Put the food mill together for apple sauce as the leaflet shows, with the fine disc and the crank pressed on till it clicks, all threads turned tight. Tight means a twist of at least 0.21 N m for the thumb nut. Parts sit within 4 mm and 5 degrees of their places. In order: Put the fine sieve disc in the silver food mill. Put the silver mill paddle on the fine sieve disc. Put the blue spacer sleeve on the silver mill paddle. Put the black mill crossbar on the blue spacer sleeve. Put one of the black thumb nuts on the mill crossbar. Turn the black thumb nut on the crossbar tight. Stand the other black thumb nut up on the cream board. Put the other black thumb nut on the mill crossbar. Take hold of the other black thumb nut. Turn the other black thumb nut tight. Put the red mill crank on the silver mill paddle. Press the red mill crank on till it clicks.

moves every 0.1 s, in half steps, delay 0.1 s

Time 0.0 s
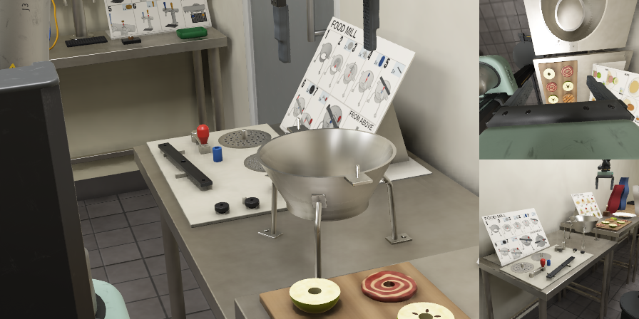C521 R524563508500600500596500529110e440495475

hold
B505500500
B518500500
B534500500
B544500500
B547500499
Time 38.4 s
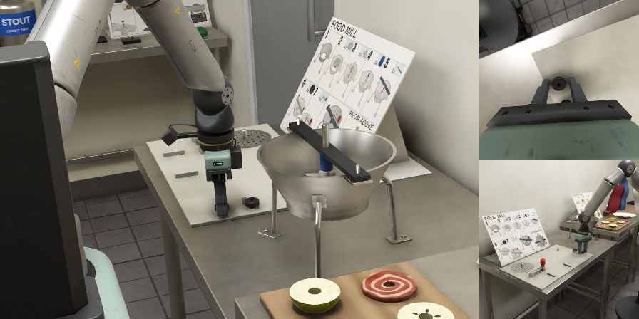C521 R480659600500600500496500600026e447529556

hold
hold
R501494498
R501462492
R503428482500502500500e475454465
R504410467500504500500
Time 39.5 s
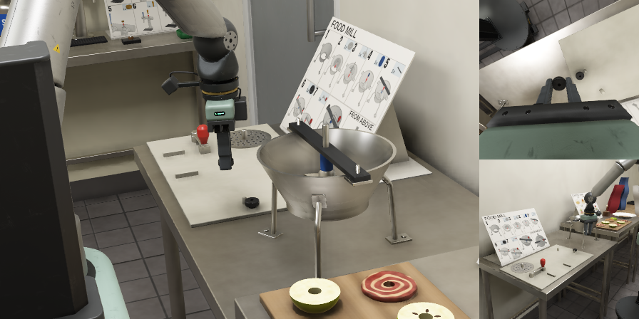C521 R486626583500600501504499600026e440507532

R532424433498510499500
R533426431500512500500
R540432430500512500500
R548442426497512501500
R555452425497512501500
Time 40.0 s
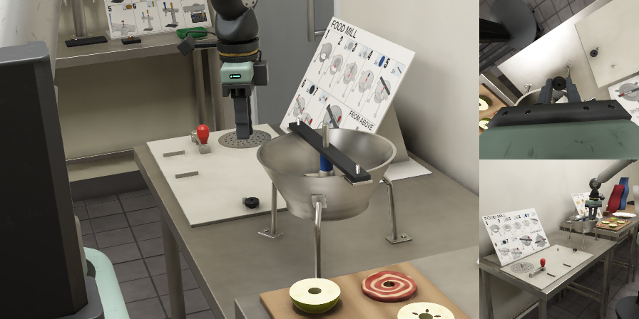C521 R497607563500600500515500599026e438499515

R562462423500510500500
R569476421500510500500
R572486423500512500500
R575492426500514500500
R575496426498514499500
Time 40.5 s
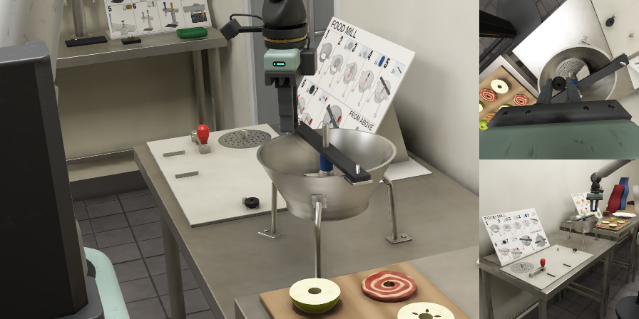C521 R516600542499600501526500596026e443499510

R577504427498520499500
R576514431500524500500
R565530443501520498500
R547542462499516497500e543524523
R524530481e525516518
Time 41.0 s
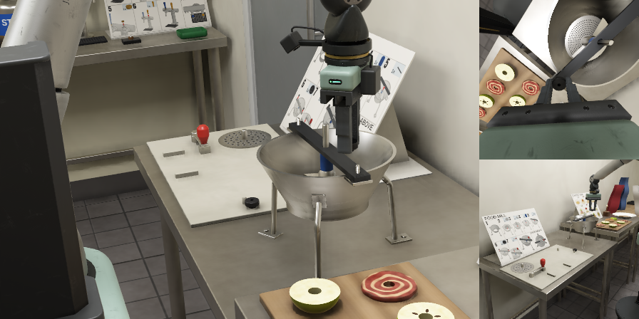C521 R534606525500600500544500590026e456504514

R508510495500502500500e508504507
hold
R497500501
hold
hold
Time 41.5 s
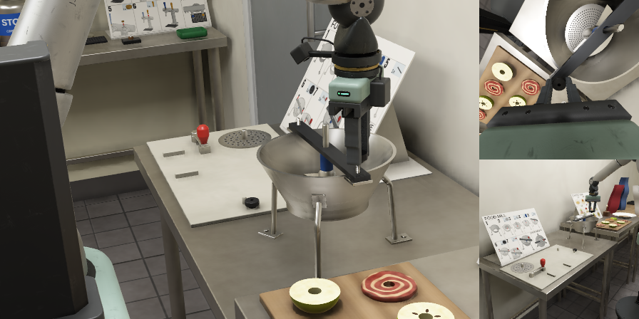C521 R535607525500600500545500589026e457505515

R500506500
R500510500
R500516500
R500518500
R500512500
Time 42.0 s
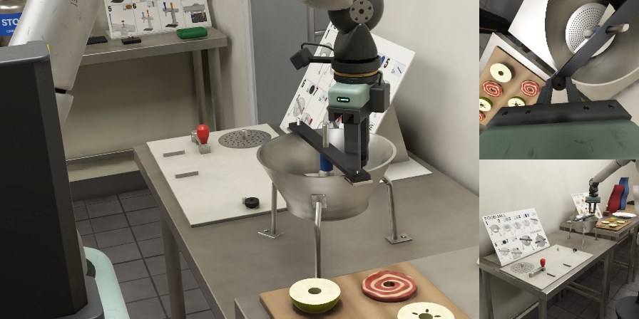C521 R535611525500600500545500589026e458506516

R500504500
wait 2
R500504500500544500500
R500504500500586500500
R500502500500600500500
R500502500500602500500
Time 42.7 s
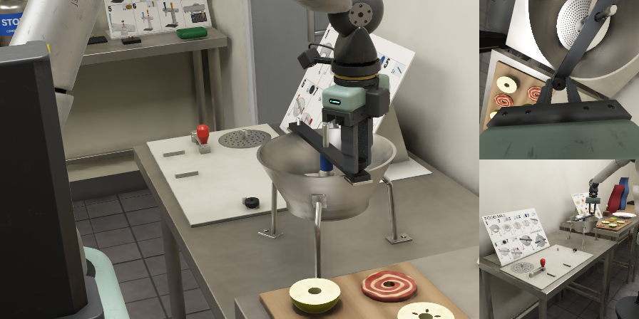C521 R535611525500600500577500564026e457507519

R500502500500602500500e493512534
R500502500500602500500
R500502500500602500500
R500502500500600500500
R500502500500602500500
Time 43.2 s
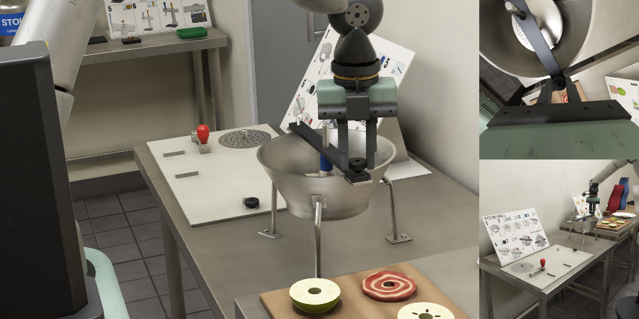C521 R535611525500600501596500472026e455510527

R500502500500602500500e494520543
R500502500500602500500
R500502500500600500500
R500502500500600500500
R500502500500602500500e498532544
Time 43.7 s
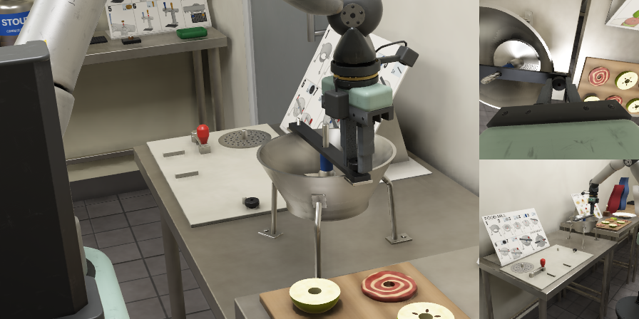C521 R535611525500600500531500405026e453515538

R500502500500602500500
R500502500500600500500
R500502500500600500500e501536543
R500502500500602500500
R500502500500602500500
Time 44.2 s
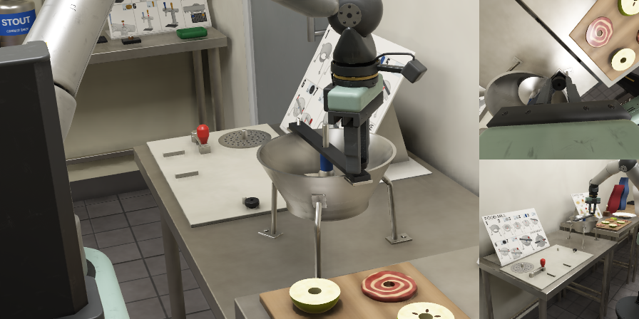C521 R535611525500600500438500421026e453524550

R500502500500600500500e501540537
R500502500500600500500
R500502500500600500500e502542533
R500502500500600500500
R500502500500600500500e504542529
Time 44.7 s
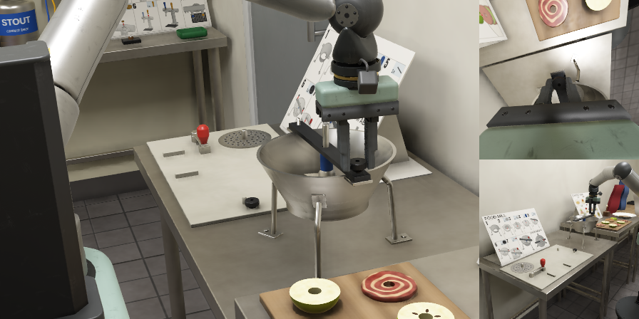C521 R535611525500600500400500507026e453535559

R500502500500600500500
R500502500500600500500
R500502500500600500500e506542524
R500502500500594500510
R500500500500558500507
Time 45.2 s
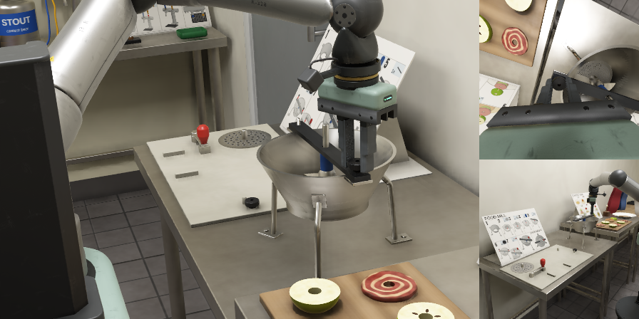C521 R535611525500600500448500586026e454546565

R500500500500510500500
R500500500500454500500e498488493
R500500500500412500500
R501500498500396500500
R501500498500392500500e496460477
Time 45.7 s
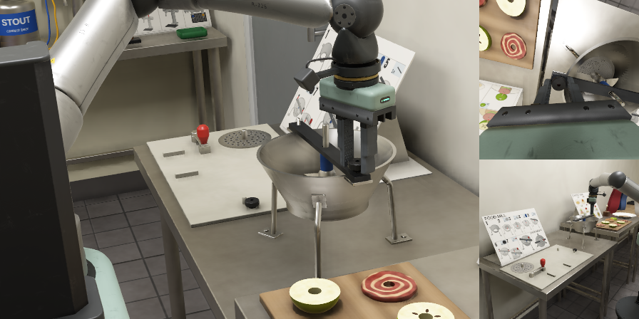C521 R535611525500600500426500567033e454540562

R500500500500390500500
R499500502500392500500
R500498500500392500500e496460471
R500498500500392500500
R500500500500392500500
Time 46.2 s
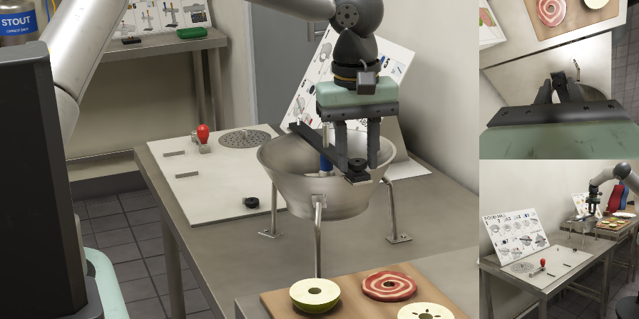C521 R535611525500600500405500469033e453529554

R500500500500392500500e499462463
R500500500500392500500
R500500500500394500500
R501498498500394500500e502468460
R500500500500392500500
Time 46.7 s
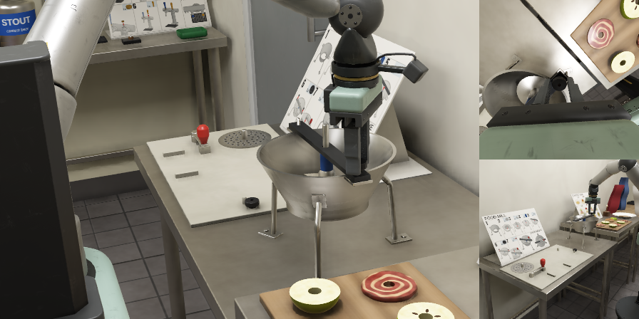C521 R535611525500600500478500402033e453519542

R499500502500392500500
R500500500500392500500e504474461
R500500500500392500500
R500500500500394500500
R501498498500394500500
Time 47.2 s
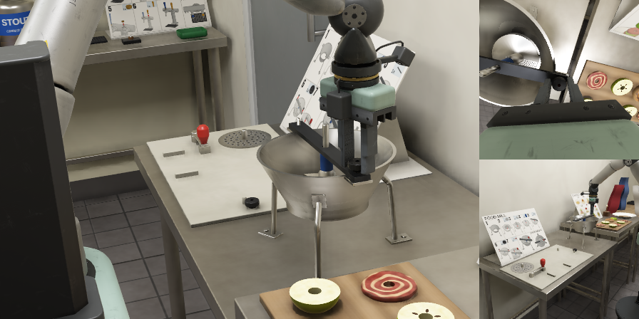C521 R535611525500600500574500432033e455511530

R500500500500392500500e504484467
R500500500500392500500
R500500500500392500500
R500500500500394500500
R500500500500394500500
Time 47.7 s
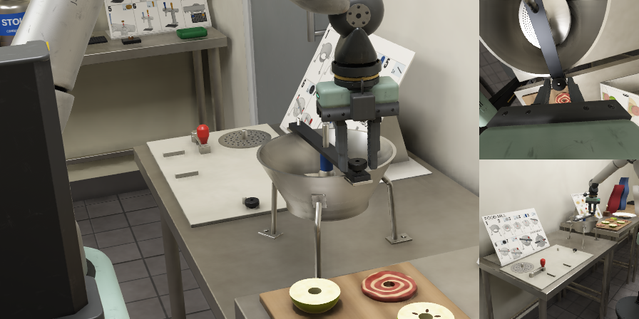C521 R535611525500600500596500529033e457507521

R500500500500392500500
R500500500500392500500e502494477
R500500500500392500500
R499500502500400500486
R500500500500440500500
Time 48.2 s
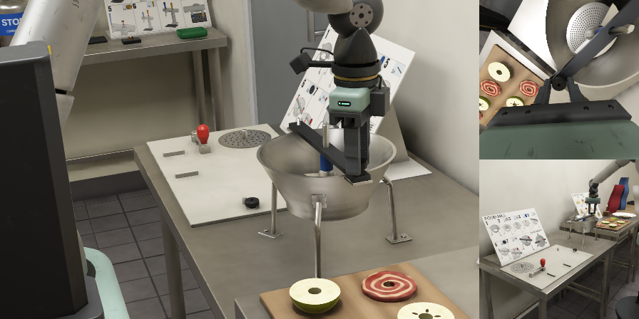C521 R535611525500600499524501597033e459506514

hold
R500500500
R500500500502500501493
R500500500502500501504
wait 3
R500500500500546500500
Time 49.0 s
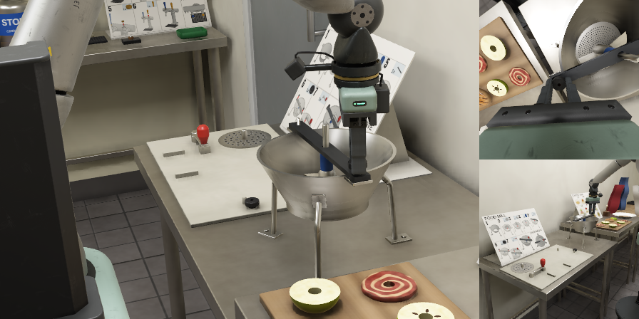C521 R535611525500600500507500600025e459505513

R500500500500594500500
R500500500500608500500
R500500500500606500500
R500500500501608498500
R500500500501608498500
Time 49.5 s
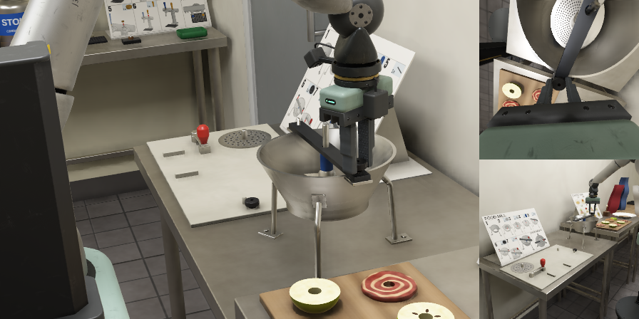C521 R535611525500600500587500550025e457507519

R500500500500608500500
R500500500500608500500
R500500500500608500500e493512536
R502500501500608500500
R502500501500608500500
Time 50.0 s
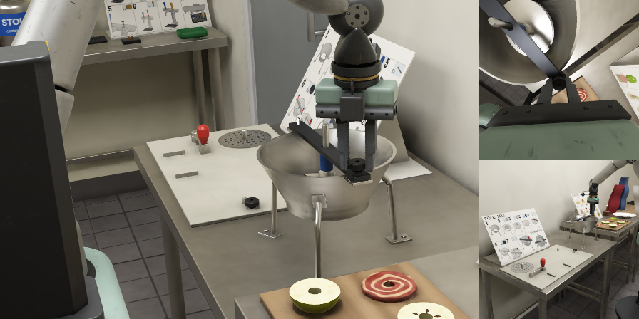C521 R535611525500600500587500450025e455510528

R502500501500608500500e493520540
R502500501500608500500
R502500501500606500500
R502500501500606500500e494528545
R502500501500608500500
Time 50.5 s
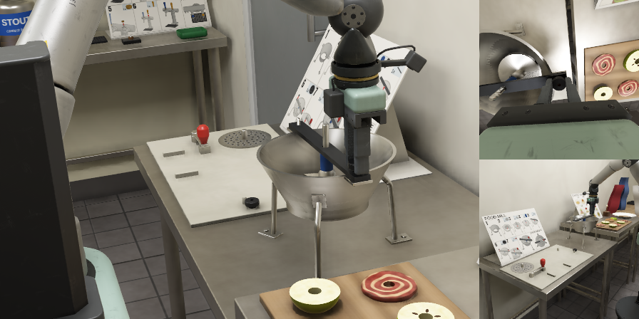C521 R535611525500600500501500400025e454516539

R502500501500608500500
R502500501500608500500e495534545
R500500500500608500500
R500500500500608500500
R500500500500608500500e499542540
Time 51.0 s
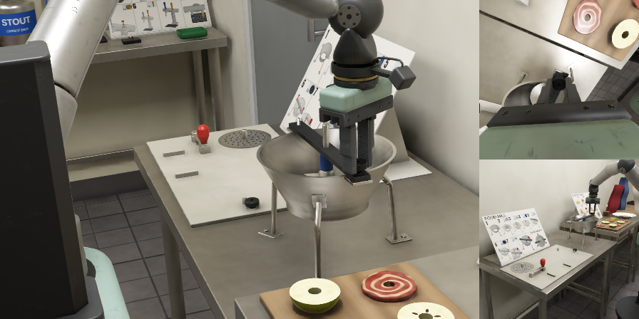C521 R535611525500600501414500449025e453526550

R500498500500608500500
R500498500500608500500
R500498500500608500500e504544534
R500498500500608500500
R500498500500608500500
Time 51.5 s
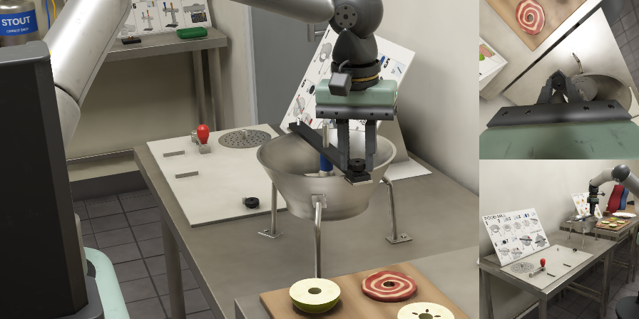C521 R535611525500600500413500548025e453538560

R500498500500608500500e507544526
R500498500500600500510
R500498500500560500508
R498502499499512502500
R501502498499456502500e498488493
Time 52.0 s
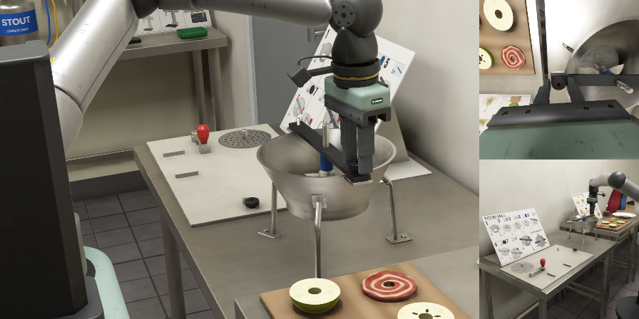C521 R535611525500600500461500592033e454545564

R501500498500412500500
R500500500500394500500e493460478
R500500500500392500500
R500500500500392500500e496460473
R498500499500392500500
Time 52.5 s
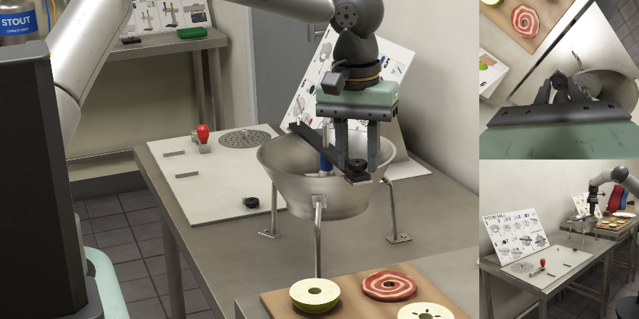C521 R535611525500600500402500521033e453535558

R500500500500392500500
R500500500500392500500e498460465
R500500500500392500500
R500500500500392500500
R501498498500392500500e500464461
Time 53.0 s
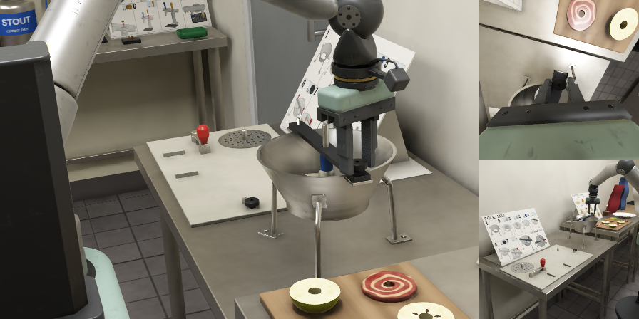C521 R535611525500600500433500426033e453523547

R500498500500392500500
R499500502500392500500
R500500500500392500500e502470460
R500500500500392500500
R500500500500394500500
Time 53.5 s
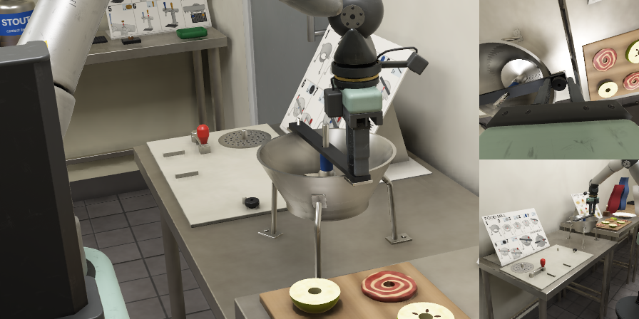C521 R535611525500600500530500405033e454514536

R501498498500394500500
R500498500500392500500e505482465
R500500500500392500500
R499500502500392500500
R500500500500394500500
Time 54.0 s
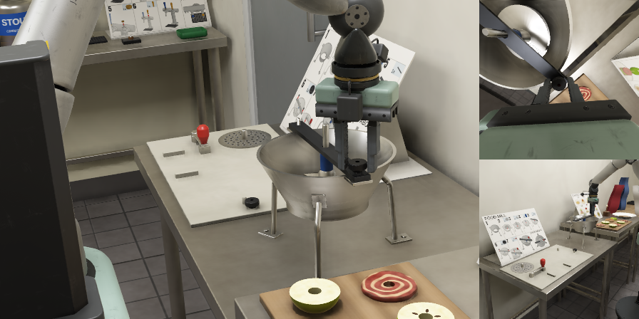C521 R535611525500600500598500478033e456509525

R500500500500394500500
R500500500500392500500
R500500500501392498500e503492475
R500500500501392498500
R500500500500392500500
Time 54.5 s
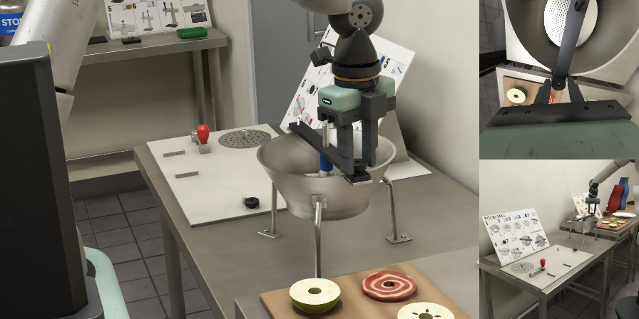C521 R535611525500600500568500573033e458506517

R500500500500392500500
R500500500500402500486
R500500500500440500500
hold
hold
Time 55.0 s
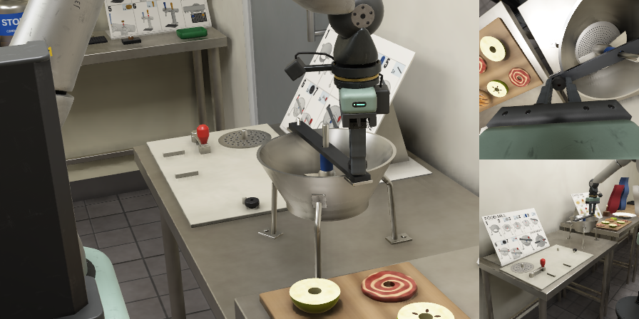C521 R535611525500600500507500600026e459505512

hold
R500500500500500500492
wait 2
R500500500500546500500
R500500500500594500500
R500500500500608500504
R500500500500608500500e492508531
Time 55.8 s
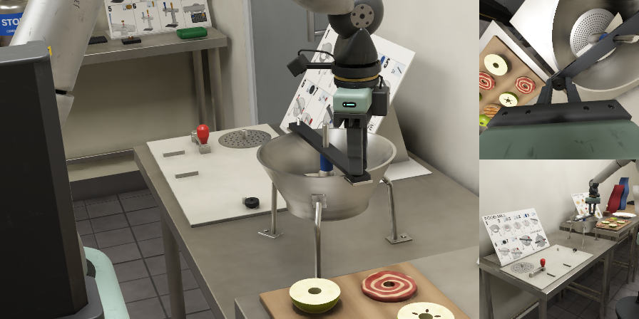C521 R535611525500600500550500586025e458506515

R500500500500608500500
R500500500500606500500
R500500500500606500500
R500500500500608500500
R500500500500608500500e492514538
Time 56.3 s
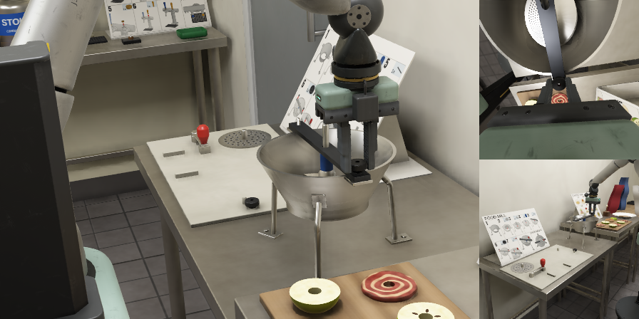C521 R535611525500600500600500501025e456508524

R502500501500608500500
R502500501500608500500
R502500501500608500500
R502500501500608500500e494524545
R502500501500608500500
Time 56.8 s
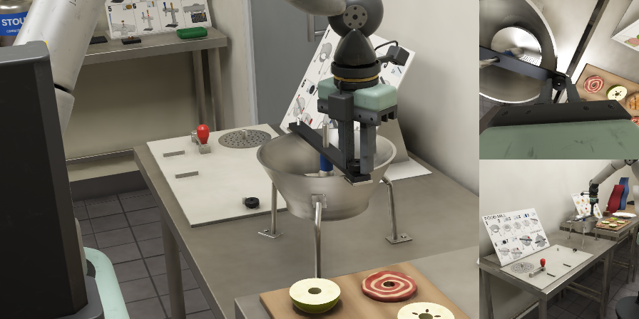C521 R535611525500600500551500414025e454513535

R502500501500608500500
R502500501500608500500
R502500501500608500500e497534548
R500500500500606500500
R500500500500608500500
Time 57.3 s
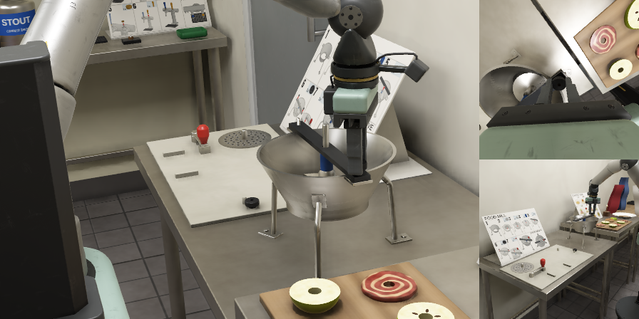C521 R535611525500600500451500413025e453522547

R500500500500608500500e499542542
R500500500500608500500
R500500500500608500500
R500498500500608500500e503544536
R500498500500608500500
